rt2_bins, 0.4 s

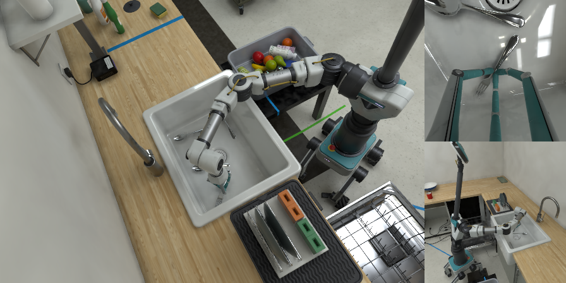R 748 -282 1, 0 6 -100, -46 89 6, 1, tips 0 -11 198, 3 4 199, -4 3 199. Base. Camera 950 82 1285, -24 -39 -89, -67 73 -14

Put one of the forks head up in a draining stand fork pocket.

0 127 127 150 128 128 128 197 128 128 128 128 128 128 128 128 128 128 128 128
